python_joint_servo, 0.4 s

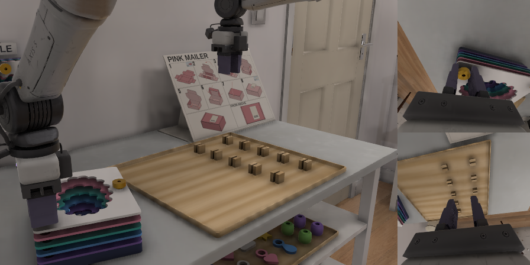R joints -56 13 2 134 9 -78 19, 67 -280 246, 0 1 -100, -21 -98 -1, 30. L joints -52 25 -1 101 18 -47 71, 8 369 99, 0 0 -100, 89 -46 0, 23. Torso joints 689. Base. Camera -508 675 400, 55 -78 -29, -81 -58 0
right.servo_j([-0.971, 0.221, 0.036, 2.344, 0.162, -1.362, 0.338])
right.gripper.move(0.030)
left.servo_j([-0.915, 0.431, -0.026, 1.766, 0.321, -0.827, 1.236])
left.gripper.move(0.023)
torso.move(0.689)
base.move(0.000, 0.000, 0.000)

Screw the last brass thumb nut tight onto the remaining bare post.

right.servo_j([-0.971, 0.222, 0.037, 2.344, 0.163, -1.363, 0.338])
left.servo_j([-0.863, 0.685, -0.305, 1.768, 0.241, -0.746, 0.823])
left.gripper.move(0.000)
